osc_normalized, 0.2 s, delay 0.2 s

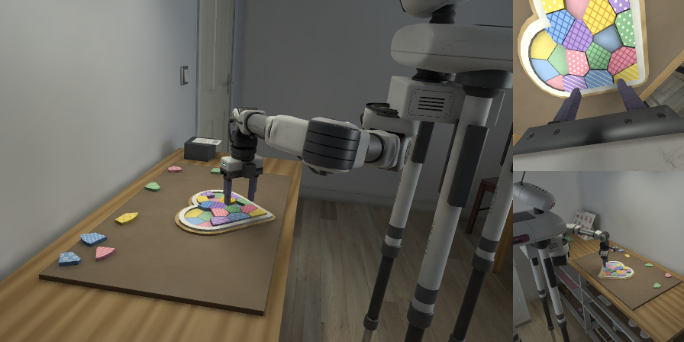R 608 21 907, 2 0 -100, -74 -68 -2, 67. Base. Camera 440 975 1332, 12 -94 -33, -99 -16 7

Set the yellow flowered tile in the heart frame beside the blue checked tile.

[0.000, 0.000, 0.000, 0.000, 0.000, 0.000, -0.21, 0.058, 0.019, -0.003]
